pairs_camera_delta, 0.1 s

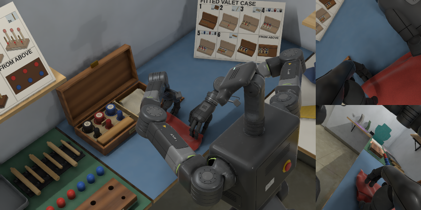R 174 120 1983, -17 85 50, -66 28 -70, 42, tips 15 18 124, 24 76 126, 6 75 125, -10 40 66, -21 39 59. L 48 44 2072, -17 85 49, -66 27 -70, 43, tips 15 -18 124, 24 -76 125, 6 -76 125, -10 -40 66, -21 -40 59. Base. Camera 1496, -5 -72 -69

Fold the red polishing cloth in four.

R: position x=+1 y=-1 z=+1 grip=-1 thumb thumb_x=+0 thumb_y=+0 thumb_z=+0 index index_x=+0 index_y=+0 index_z=+0 middle middle_x=+0 middle_y=+0 middle_z=+0 little little_x=+0 little_y=-1 little_z=+1 | L: position x=+1 y=+0 z=+0 grip=+1 thumb thumb_x=+0 thumb_y=+0 thumb_z=-1 index index_x=-1 index_y=+0 index_z=-1 middle middle_x=+0 middle_y=+0 middle_z=+0 ring ring_x=+0 ring_y=+0 ring_z=+0 little little_x=+0 little_y=+0 little_z=+0 | base forward=+0 left=+0 turn_left=+0.0
